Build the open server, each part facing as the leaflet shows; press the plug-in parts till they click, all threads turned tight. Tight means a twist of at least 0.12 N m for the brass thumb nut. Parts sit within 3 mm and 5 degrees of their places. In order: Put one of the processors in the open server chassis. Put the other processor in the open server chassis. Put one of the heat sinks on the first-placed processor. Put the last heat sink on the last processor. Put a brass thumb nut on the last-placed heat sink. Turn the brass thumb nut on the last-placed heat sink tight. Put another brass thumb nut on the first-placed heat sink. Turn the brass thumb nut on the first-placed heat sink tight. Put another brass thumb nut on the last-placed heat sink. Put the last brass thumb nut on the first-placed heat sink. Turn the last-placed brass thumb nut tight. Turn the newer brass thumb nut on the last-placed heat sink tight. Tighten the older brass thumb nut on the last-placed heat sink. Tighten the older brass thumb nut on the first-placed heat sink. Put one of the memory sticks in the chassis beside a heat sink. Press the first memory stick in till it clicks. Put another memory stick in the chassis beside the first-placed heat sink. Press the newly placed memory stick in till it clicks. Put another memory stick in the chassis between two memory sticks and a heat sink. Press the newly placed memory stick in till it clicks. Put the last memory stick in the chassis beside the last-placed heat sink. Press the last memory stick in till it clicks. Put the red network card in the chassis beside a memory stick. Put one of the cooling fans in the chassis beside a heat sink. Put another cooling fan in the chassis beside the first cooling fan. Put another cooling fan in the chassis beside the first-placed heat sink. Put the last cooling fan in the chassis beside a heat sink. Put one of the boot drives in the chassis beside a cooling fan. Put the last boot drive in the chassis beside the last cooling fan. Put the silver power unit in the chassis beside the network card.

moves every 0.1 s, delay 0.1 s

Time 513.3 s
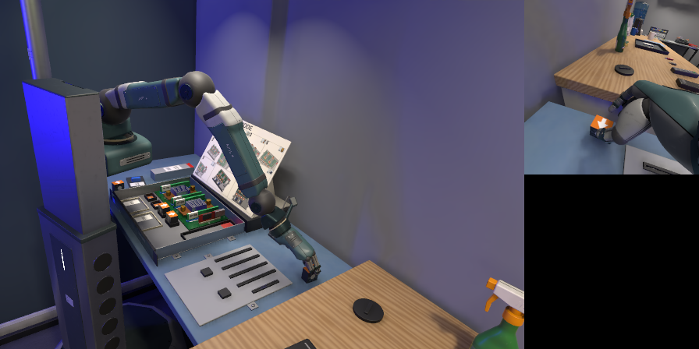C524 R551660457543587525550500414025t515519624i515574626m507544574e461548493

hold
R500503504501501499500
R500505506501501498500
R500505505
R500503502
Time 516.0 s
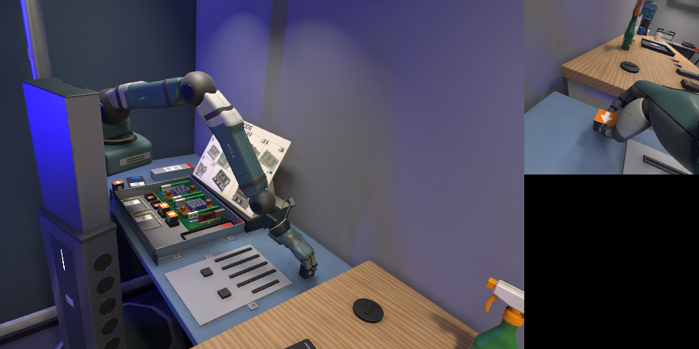C524 R547661463526594524563502422012t515527624i516564625m507544567e461547494

R487489515491479518500
R487490515491477518500t503523493m500500497
R488490515492476518500
R488490515493476517500
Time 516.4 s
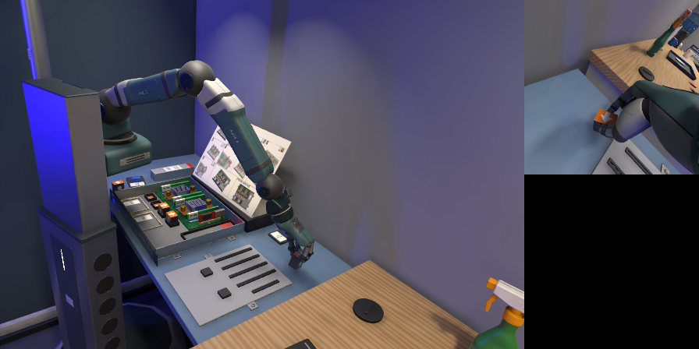C524 R541658468497599517582512444012t515527624i516564625m507544564e460541497

R487491516494476516500m500501499
R487491516495475516500
R488491516496475516500
R487492516497475515500
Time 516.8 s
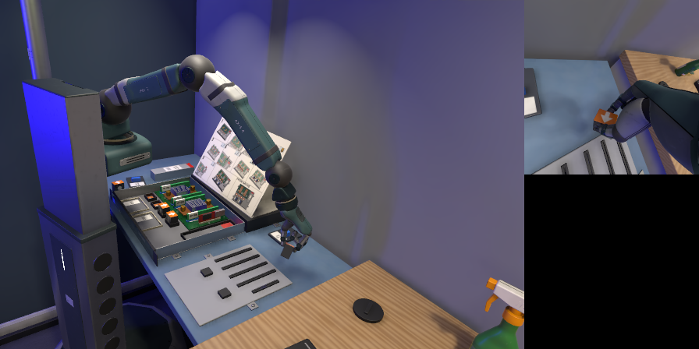C524 R535654474470595504592530475012t515527624i516564625m507545563e460538501

R487492516498474515500
R486492515499474514500t504524492
R486492515500474514500
R486492516501473513500
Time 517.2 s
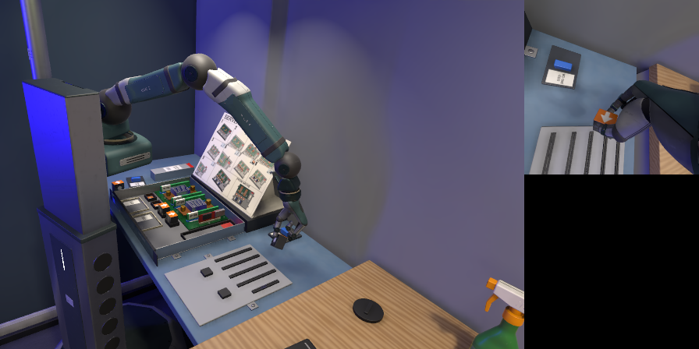C524 R528650480453587487587549510012t516527624i516564625m507545563e461538504

R485492515501473513500
R485493515502473513500
R485493515503473513500
R485492515504473512500
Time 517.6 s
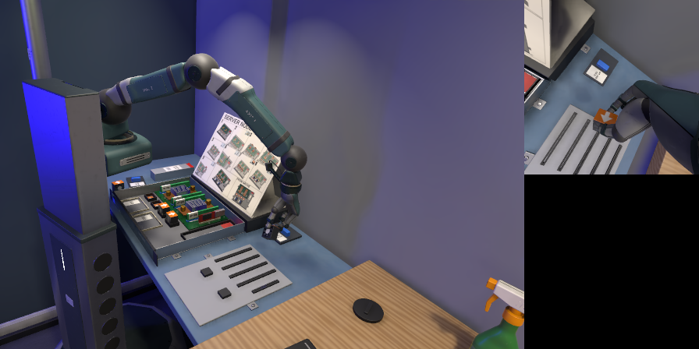C524 R522646486446578469565562543012t516527624i516564625m507545563e462538507

R484492515505473512500
R484492514506474512500
R484492514507474512500
R484492514508474511500
